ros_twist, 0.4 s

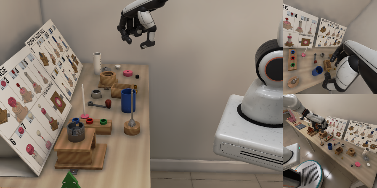R 518 12 295, 2 -1 -100, 95 -32 2, 27, tips 23 30 158, 24 96 157, 9 62 105, -14 57 94, -30 56 85. Base. Camera 105 914 606, 35 -82 -45, -91 -40 2

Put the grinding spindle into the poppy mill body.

twist: {linear: {x: -0.020, y: 0.049, z: -0.048}, angular: {x: -0.01, y: -0.03, z: -0.47}}
gripper: {position: 0.023}
thumb: {thumb_x: 0.002, thumb_y: 0.006, thumb_z: -0.003}
index: {index_x: 0.000, index_y: 0.002, index_z: -0.003}
middle: {middle_x: 0.000, middle_y: 0.000, middle_z: 0.000}
ring: {ring_x: -0.003, ring_y: 0.001, ring_z: 0.000}
little: {little_x: 0.000, little_y: 0.000, little_z: 0.000}
cmd_vel: {linear: {x: 0.000, y: 0.000}, angular: {z: 0.000}}
